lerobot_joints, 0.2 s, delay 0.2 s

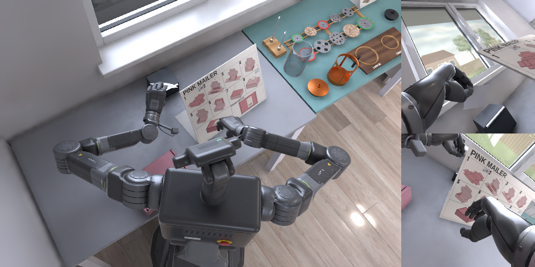R joints 61 45 -75 133 37 -66 59, 374 -41 142, 5 19 -98, 84 52 14, 33, tips 15 23 124, 21 71 126, 4 71 126, -13 72 122, -28 74 109. L joints 48 62 -78 122 130 60 -70, 522 224 208, 88 -7 -47, -47 4 -88, 0, tips 15 -42 123, 20 -53 125, 4 -52 125, -12 -48 121, -27 -51 109. Torso joints 300. Base. Camera -280 51 1428, 45 0 -89, 9 -99 5
{"right_j1.pos": 61.4, "right_j2.pos": 45.1, "right_j3.pos": -75.4, "right_j4.pos": 133.3, "right_j5.pos": 36.5, "right_j6.pos": -65.8, "right_j7.pos": 58.9, "right_grip.pos": 35, "right_thumb_x.pos": 15.2, "right_thumb_y.pos": 22.8, "right_thumb_z.pos": 124.3, "right_index_x.pos": 20.9, "right_index_y.pos": 71.3, "right_index_z.pos": 125.6, "right_middle_x.pos": 4.1, "right_middle_y.pos": 71.1, "right_middle_z.pos": 125.6, "right_ring_x.pos": -12.7, "right_ring_y.pos": 72.1, "right_ring_z.pos": 121.9, "right_little_x.pos": -27.7, "right_little_y.pos": 74.3, "right_little_z.pos": 109.3, "left_j1.pos": 47.9, "left_j2.pos": 62.2, "left_j3.pos": -77.9, "left_j4.pos": 121.7, "left_j5.pos": 130.3, "left_j6.pos": 59.6, "left_j7.pos": -70.2, "left_grip.pos": 0, "left_thumb_x.pos": 15.4, "left_thumb_y.pos": -41.5, "left_thumb_z.pos": 123.1, "left_index_x.pos": 20.4, "left_index_y.pos": -53.2, "left_index_z.pos": 124.8, "left_middle_x.pos": 3.5, "left_middle_y.pos": -52.4, "left_middle_z.pos": 124.8, "left_ring_x.pos": -12.3, "left_ring_y.pos": -47.7, "left_ring_z.pos": 121.0, "left_little_x.pos": -27.3, "left_little_y.pos": -51.5, "left_little_z.pos": 109.1, "t1.pos": 299.5, "forward.pos": 0.0, "left.pos": 0.0, "turn_left.pos": 0.0}

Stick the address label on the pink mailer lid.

{"right_j1.pos": 61.4, "right_j2.pos": 45.1, "right_j3.pos": -75.4, "right_j4.pos": 133.3, "right_j5.pos": 36.5, "right_j6.pos": -65.8, "right_j7.pos": 58.9, "right_grip.pos": 35, "right_thumb_x.pos": 15.3, "right_thumb_y.pos": 22.4, "right_thumb_z.pos": 124.4, "right_index_x.pos": 20.9, "right_index_y.pos": 71.6, "right_index_z.pos": 125.5, "right_middle_x.pos": 4.1, "right_middle_y.pos": 71.0, "right_middle_z.pos": 125.4, "right_ring_x.pos": -12.7, "right_ring_y.pos": 72.4, "right_ring_z.pos": 121.9, "right_little_x.pos": -27.5, "right_little_y.pos": 74.6, "right_little_z.pos": 109.4, "left_j1.pos": 48.3, "left_j2.pos": 62.9, "left_j3.pos": -77.4, "left_j4.pos": 122.7, "left_j5.pos": 131.3, "left_j6.pos": 59.4, "left_j7.pos": -70.8, "left_grip.pos": 0, "left_thumb_x.pos": 16.2, "left_thumb_y.pos": -48.7, "left_thumb_z.pos": 120.6, "left_index_x.pos": 20.1, "left_index_y.pos": -48.0, "left_index_z.pos": 122.9, "left_middle_x.pos": 4.0, "left_middle_y.pos": -50.1, "left_middle_z.pos": 123.1, "left_ring_x.pos": -12.3, "left_ring_y.pos": -47.6, "left_ring_z.pos": 120.9, "left_little_x.pos": -27.3, "left_little_y.pos": -50.5, "left_little_z.pos": 109.1, "t1.pos": 299.4, "forward.pos": 0.0, "left.pos": 0.0, "turn_left.pos": 0.0}
